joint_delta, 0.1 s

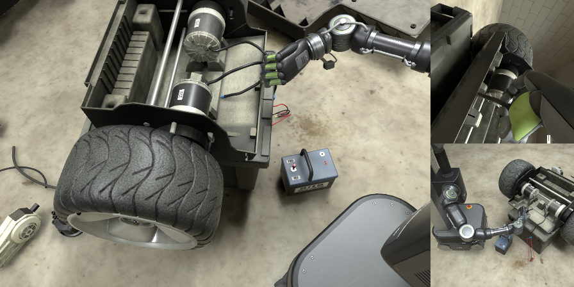R joints 47 55 126 78 148 53 23, 578 -99 435, 77 51 -37, -48 86 18, 2, tips 18 37 97, 22 60 97, 6 50 71, -12 46 63, -26 44 58. Torso joints 267. Camera 172 295 1119, 42 -23 -88, -63 -77 -10

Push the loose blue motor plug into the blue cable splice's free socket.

R500500500500500500500499t502506497i501494496m500499497r500500497l501500498
